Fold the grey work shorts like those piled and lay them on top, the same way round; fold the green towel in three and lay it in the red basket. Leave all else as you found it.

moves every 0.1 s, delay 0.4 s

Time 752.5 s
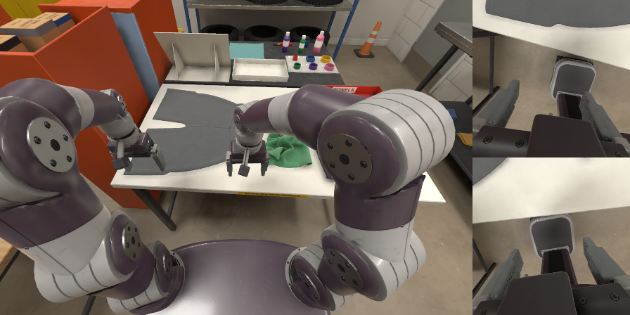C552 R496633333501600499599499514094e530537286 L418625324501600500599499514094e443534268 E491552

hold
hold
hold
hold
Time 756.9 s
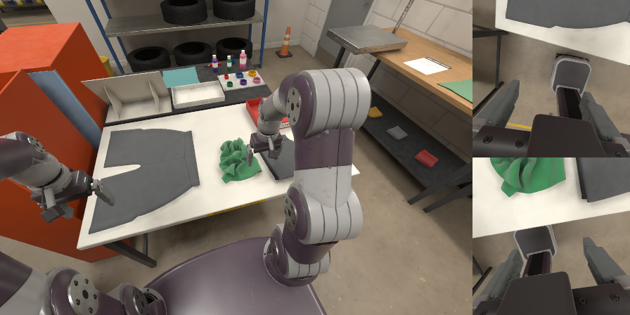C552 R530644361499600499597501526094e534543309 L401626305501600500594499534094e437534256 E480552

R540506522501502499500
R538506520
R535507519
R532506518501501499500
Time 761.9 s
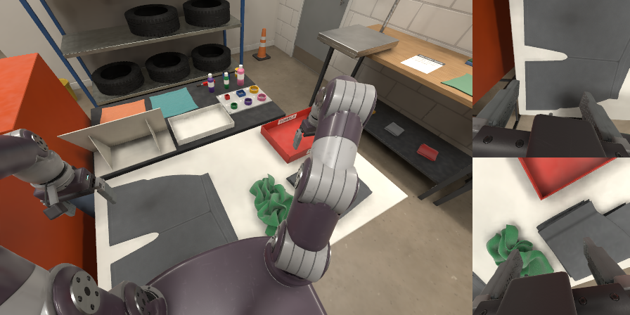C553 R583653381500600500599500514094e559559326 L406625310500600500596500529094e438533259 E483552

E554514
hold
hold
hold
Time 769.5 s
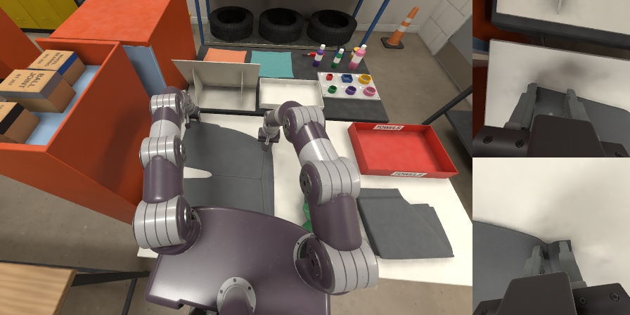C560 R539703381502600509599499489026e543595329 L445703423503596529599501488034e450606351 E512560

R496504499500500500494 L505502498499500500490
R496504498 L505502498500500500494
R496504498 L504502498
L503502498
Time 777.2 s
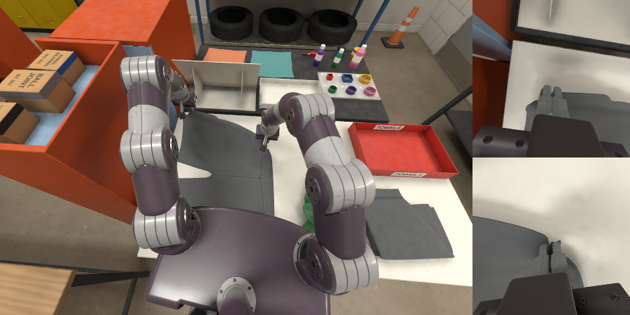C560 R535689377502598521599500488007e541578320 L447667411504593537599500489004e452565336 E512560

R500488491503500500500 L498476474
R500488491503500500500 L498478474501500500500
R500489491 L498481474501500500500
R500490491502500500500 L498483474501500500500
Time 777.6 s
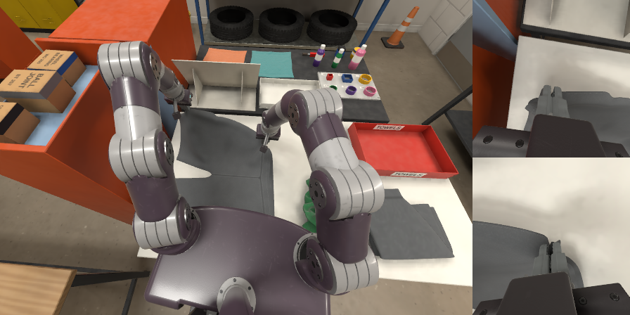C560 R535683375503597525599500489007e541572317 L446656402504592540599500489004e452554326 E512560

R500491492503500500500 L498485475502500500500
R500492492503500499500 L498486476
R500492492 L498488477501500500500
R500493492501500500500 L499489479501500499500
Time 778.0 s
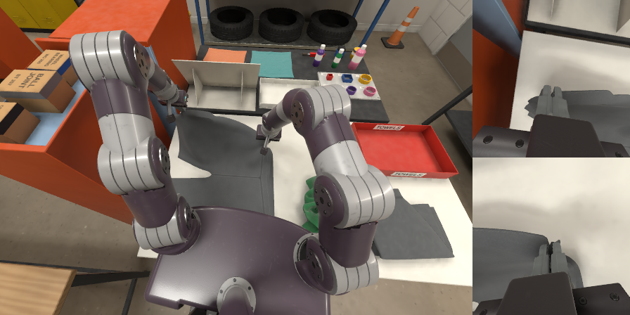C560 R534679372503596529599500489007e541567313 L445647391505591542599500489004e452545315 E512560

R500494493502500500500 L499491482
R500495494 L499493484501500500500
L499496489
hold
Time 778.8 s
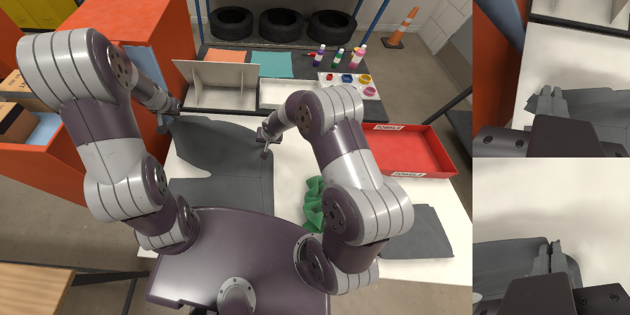C560 R534674367504594534599500489007e540563308 L443639377505589546599500489004e453539302 E512560

hold
hold
L501499499
hold
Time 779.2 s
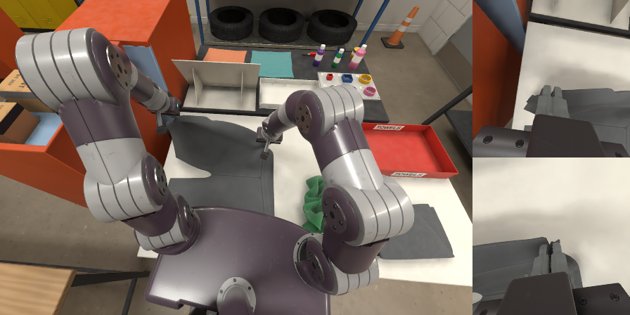C560 R534674367504594533599500489007e541563307 L443640377505589545599500489004e453539302 E512560

hold
hold
hold
hold
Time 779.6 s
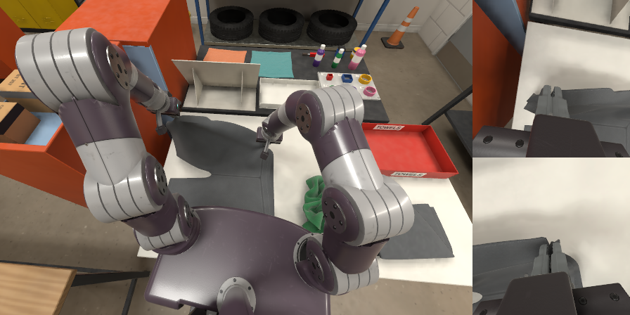C560 R534674367504594533599500489007e541563307 L443640377505589545599500489004e453539302 E512560

hold
hold
hold
hold
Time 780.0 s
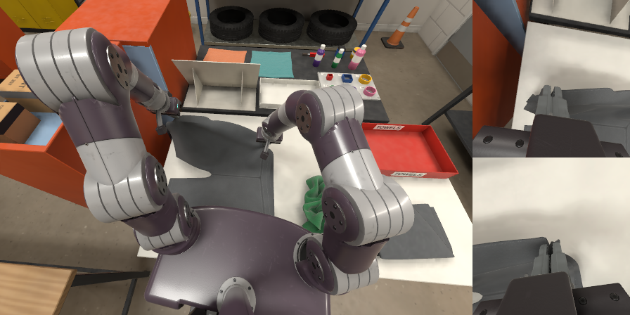C560 R534674367504594533599500489007e541563307 L443640377505589545599500489004e453539302 E512560

hold
hold
hold
hold
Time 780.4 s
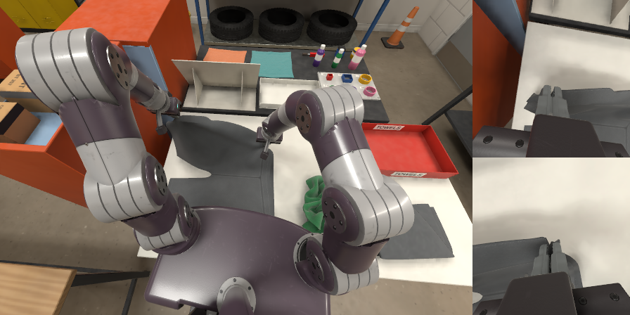C560 R534674367504594533599500489007e541563307 L443640377505589545599500489004e453539302 E512560

hold
hold
hold
hold
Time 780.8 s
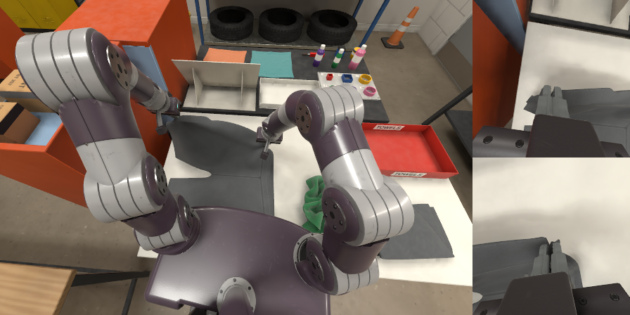C560 R534674367504594533599500489007e541563307 L443640377505589545599500489004e453539302 E512560

hold
hold
hold
hold
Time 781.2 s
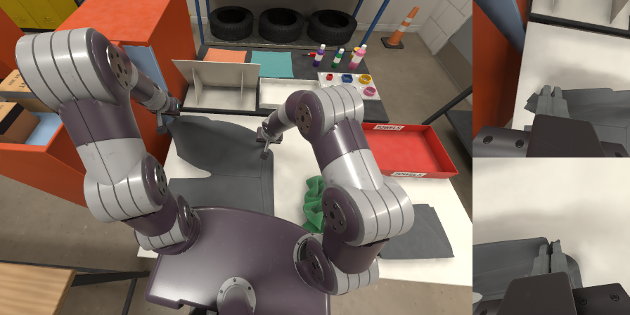C560 R534674367504594533599500489007e541563307 L443640377505589545599500489004e453539302 E512560

hold
B497500500
B487499500
R500499498501500500500 B474497500
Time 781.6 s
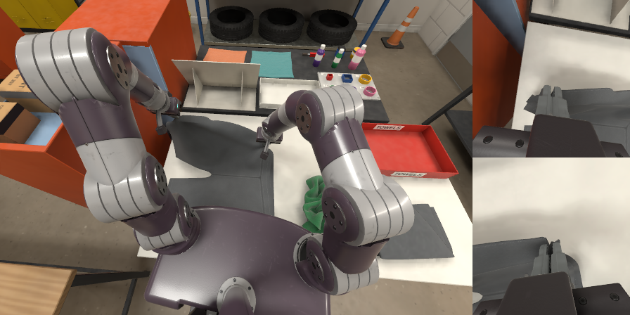C560 R534674367504594533599500489007e541563307 L443640377505589545599500489004e453539302 E512560

R500497495 B461496499
B451495499
B443495499
B438494500
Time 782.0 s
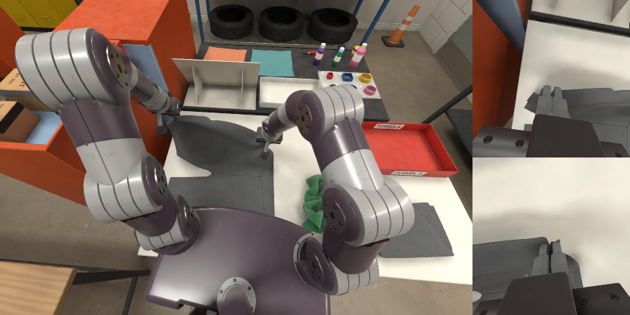C561 R534675365504594533599500489007e540563304 L443640376505589545599500489004e453539299 E512560

B437494500
B441494499
B447495499
B454496500
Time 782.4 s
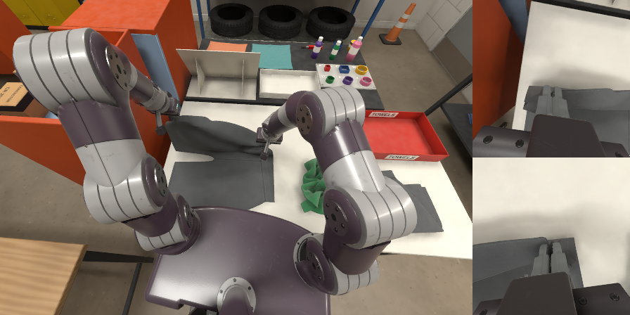C560 R534674367504594534599500489007e540563306 L443639377505589545599500489004e453539301 E512560

B465497500
B479498500
R501501502 B492499500
hold
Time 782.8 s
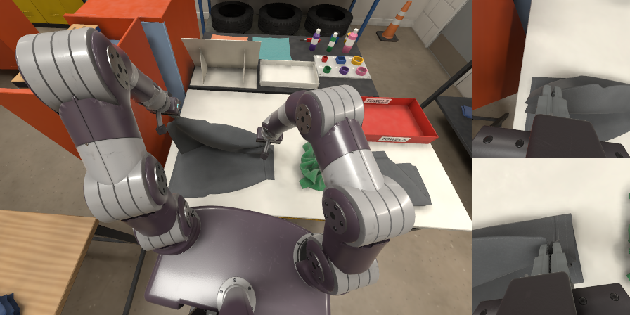C560 R534674368504594534599500489007e541563308 L443639378505589546599500489004e453539303 E512560

hold
hold
hold
hold
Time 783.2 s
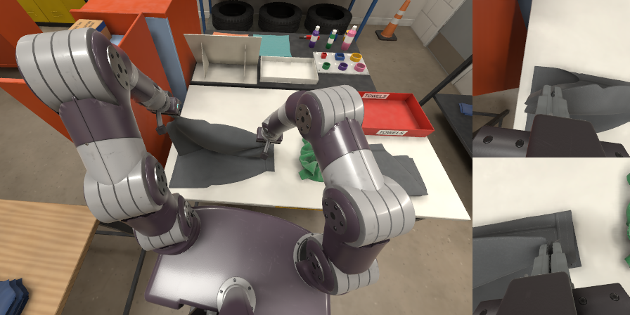C560 R534674367504594534599500489007e541563308 L443640377505589546599500489004e453539303 E512560

hold
hold
hold
hold
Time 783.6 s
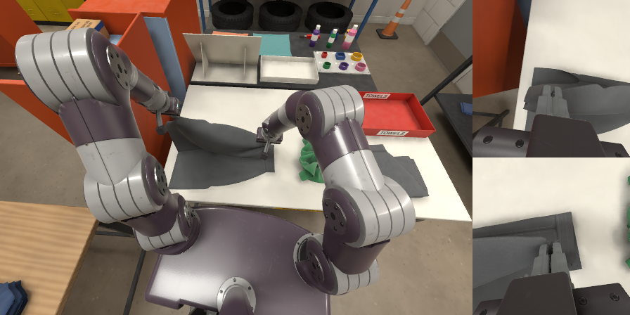C560 R534674367504594534599500489007e541563307 L443639377505589546599500489004e453539302 E512560

hold
hold
hold
hold
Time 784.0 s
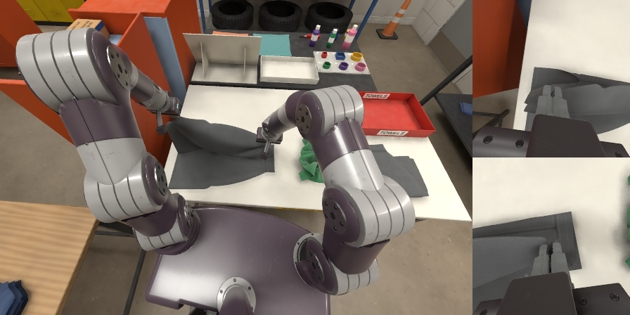C560 R534674367504594534599500489007e541563307 L443640377505589545599500489004e453539302 E512560

hold
hold
hold
hold
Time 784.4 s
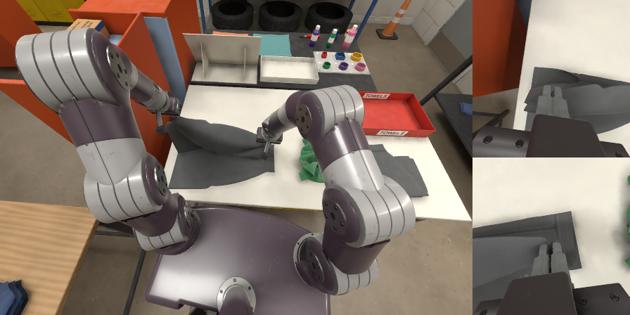C560 R534674367504594534599500489007e541563307 L443640377505589545599500489004e453539302 E512560

hold
hold
hold
hold
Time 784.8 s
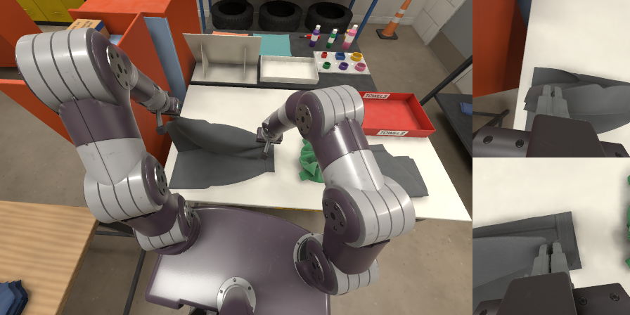C560 R534674367504594534599500489007e541563307 L443640377505589545599500489004e453539302 E512560

hold
hold
hold
hold
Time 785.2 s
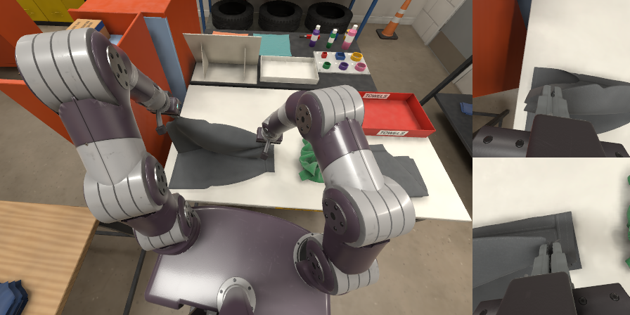C560 R534674367504594534599500489007e541563307 L443640377505589545599500489004e453539302 E512560

L500499498
R500499498500498500500 L500500495500497500500
R500500497500496500500 L499501491500495500500
R500501496500494500500 L499503488500493500500
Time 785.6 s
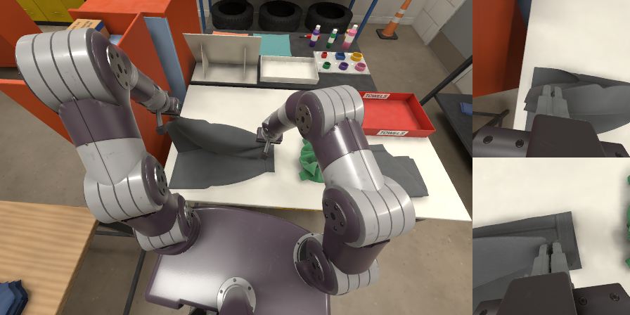C560 R534674367504594534599500489007e541563307 L443640377505589545599500489004e453539302 E512560

R500502495500494500500 L499504486500492500500
R500502494501493500500 L498506484500492500500
R500502493501492500500 L498507482500491500500
R500503493501492500500 L498508480500490501500
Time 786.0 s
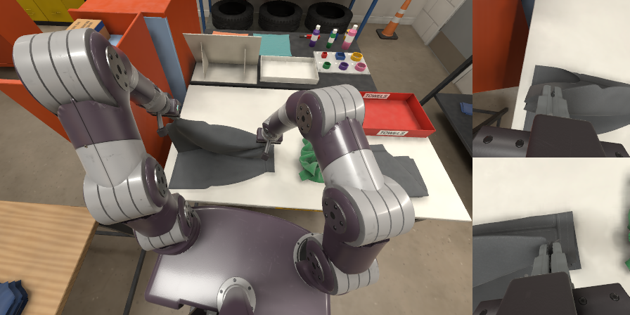C560 R534674366502594534600500494007e541563307 L443641374502589546600500495004e453538300 E512560

R500504492501492500500 L498510478500490501500
R500505491501491500500 L498513476501489500500
R500505491502491500500 L498514475501489500500
R500505491503494500500 L498512478501493500500
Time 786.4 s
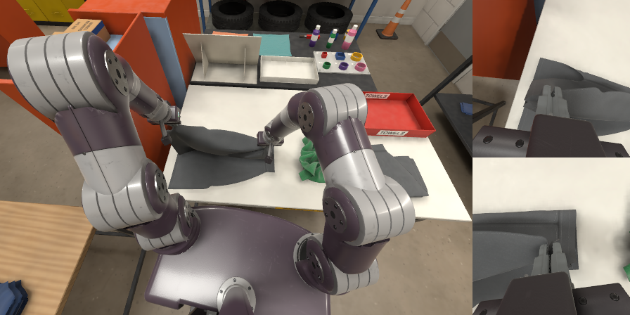C560 R533676364498594535600500505007e542562307 L442644367496589546600500509004e454538298 E512560

R500504493504498501500 L498510483501496501500
R500504494504499501500 L498509486
R500504494503499501500 L498509487501499501500
R499505494504499501500e502507489 L498511485501498501500e498499504
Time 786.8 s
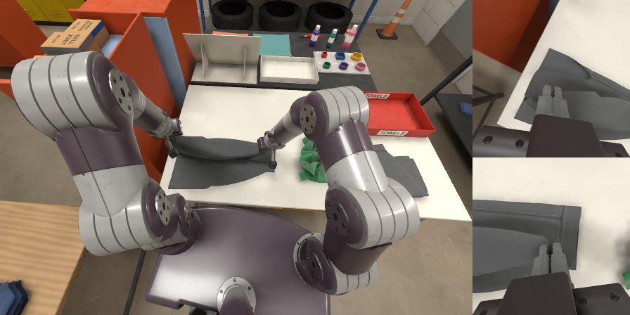C560 R533678361494593537599500517007e543564305 L441649358490588546597500522004e456541291 E512560

R499508491507499501500e501508492 L498516480503497501500e495496514
R500509491510499501500e499507497 L501524476505497500500e492499523
R502513489510500501500 L502529475505497499500e490508526
R499512491510500502500 L498527477503497501500e489514528
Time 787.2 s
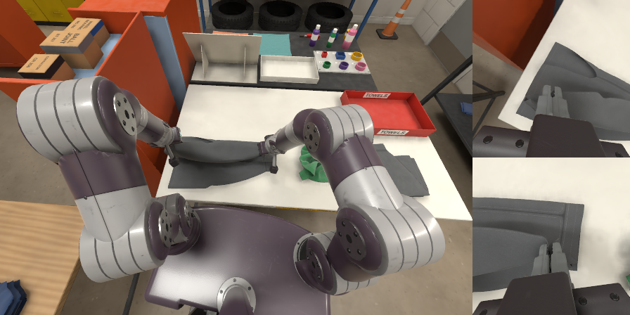C560 R533679359491590542598501519007e544567299 L439651352486588546597502525004e457543287 E512560

R499511492510501502500 L498527479503497501500e486520533
R500510493509503502495 L498528481504499501500e483526535
R500510495508505502500 L498528483504503502500
R500510496508505501500 L498528486504506502500
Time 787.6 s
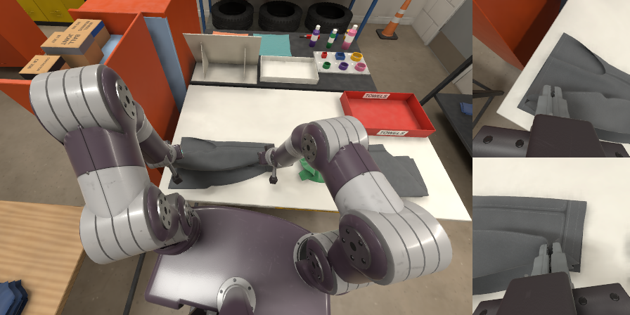C560 R532685355490583555598500519007e544573298 L439664343484584551596500529004e453547298 E512560

R499508497507505501500 L498527488503507501500
R500507497507506501500 L499527490503508501500
R500507497506506501500 L499526492503509501500
R500507498506506500500 L500524493503508501500
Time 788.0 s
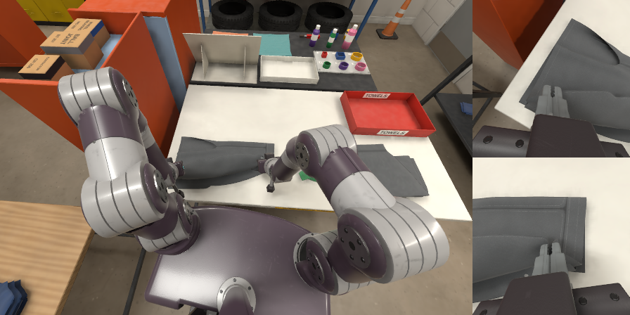C560 R532690353491575565599500513005e541579297 L438676336485581556597500526004e444560310 E512560

R500506498505505500500 L500521495503508500500
R501505498505505500500 L500519496502508500500
R501505499505504500500 L500516497502507500500
R501504499504503500500e493509508 L500512498501505501500
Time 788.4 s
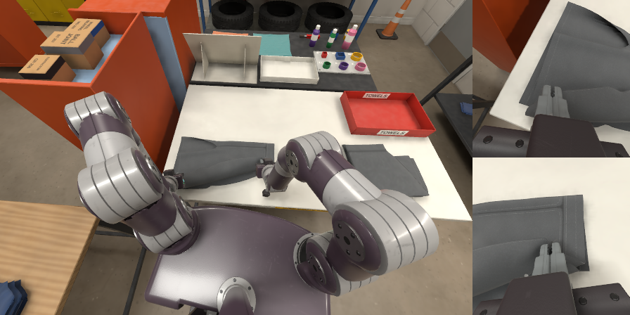C560 R532693352497569572600500505005e538585298 L438688333491578561599500514004e432575312 E512560

Re495503507
R502500499
L501499499
hold
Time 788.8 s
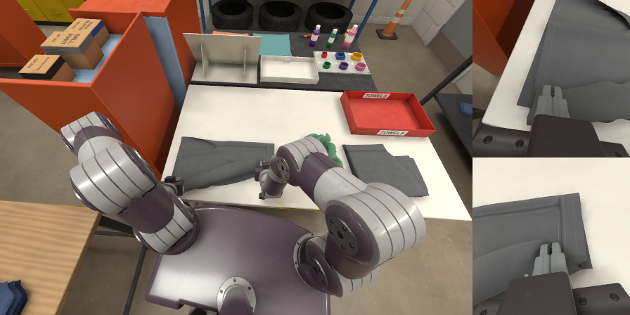C560 R532695352501564577600499500005e535590299 L438695332497576564600500504004e424585310 E512560

hold
hold
R500500501 L500500500
hold
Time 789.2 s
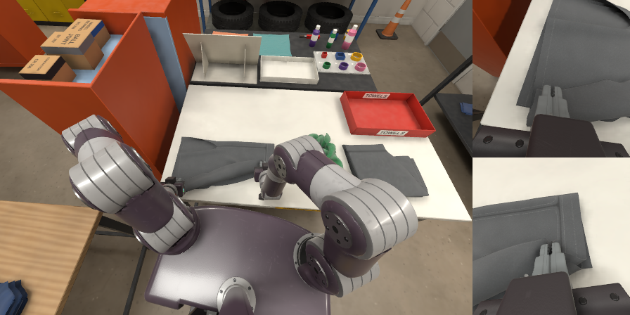C560 R532696352501564577600500499005e534590300 L438696332497577564600500504004e424585310 E512560

L500499500
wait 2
R501495501 L501492502501499500500
R502490503500500501500 L502484506
R503487505500499501500 L502480508501499500500
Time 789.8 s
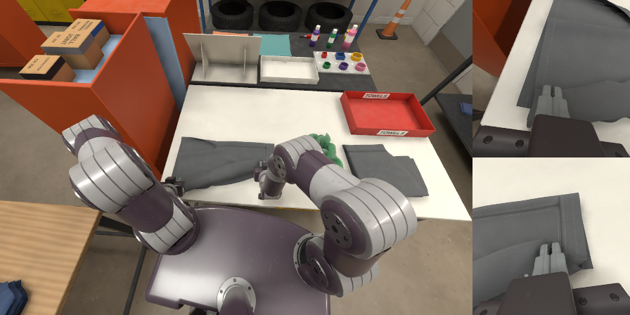C560 R532696352501564577600500499005e534590300 L438696332497577564600500504004e424585310 E512560

R503486506500498500500 L503478509501498500500
R502486506500498500500 L502476511501498500500
R502486507500498500500 L502475513501498500500
R502484509500498500500 L503474514501498500500
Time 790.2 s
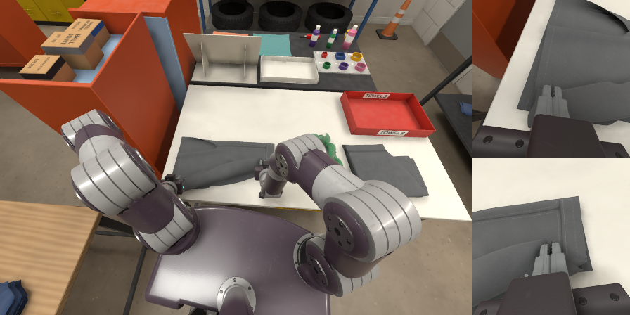C560 R532693354500564577600500500005e536587300 L438691334497576565600500505004e428580311 E512560

R502484510500498500500 L503472516501497500500
R503485512501498500500 L503471518502497500500
R502485514501497500500 L503471519502498500500
R503485516501497500500 L503471521502498500500
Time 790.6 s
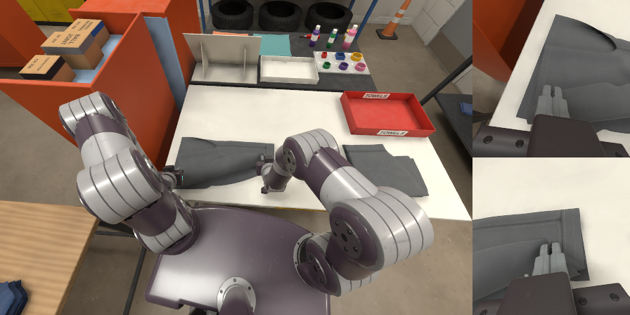C560 R533686357497564577600500504005e539581299 L439680340495576565600500508004e436568311 E512560

R503485517501497500500 L503470523503498501500
R503486518501498501500 L503470525503498501500
R502487518501498501500 L503471527502498500500
R502487520 L504473528503498500500
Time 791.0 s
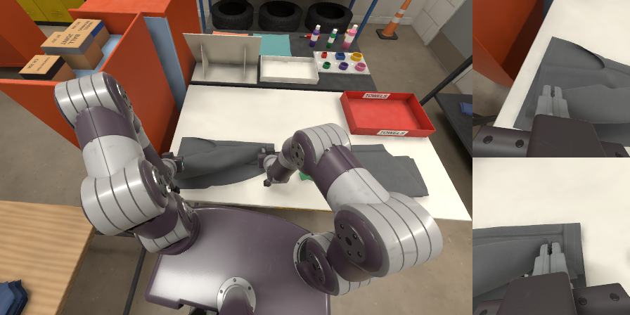C560 R533681363494564577600500508005e542577299 L440668348492574567599500512004e445556308 E512560

R502488520501499500500 L504473529
R503489521 L504474530503500500500
R503490521501499500500 L503474532503500501500
R503491521 L503477533503500501500
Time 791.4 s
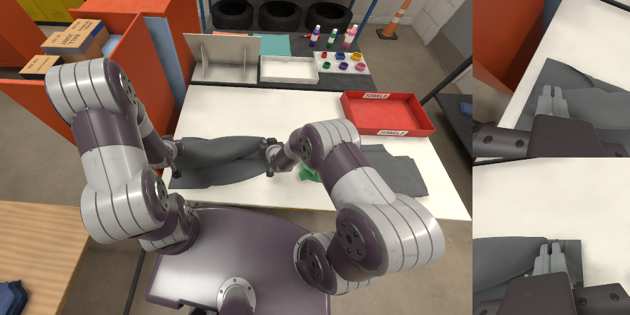C560 R534675372491563577599501511005e544575300 L441656360489572569599500515004e452548303 E512560

R503493521501499500500 L504479533503501500500
R503495520501500500500 L504484533503501500500
R502497520 L504487533504501501500
R502497520501501500500 L504491532503501501500
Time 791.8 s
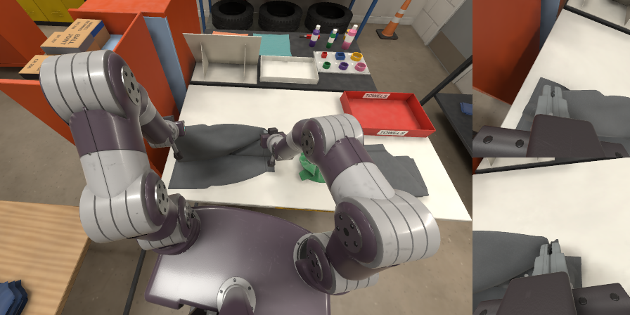C560 R535671381490562578599501512005e546575303 L442646374489569571599500516004e455544301 E512560

R503497519502501500500 L504492532503502500500
R503497518 L503493530503502500500
R503498517501501500500 L503494529
R502498517501501500500 L503495528502501501500
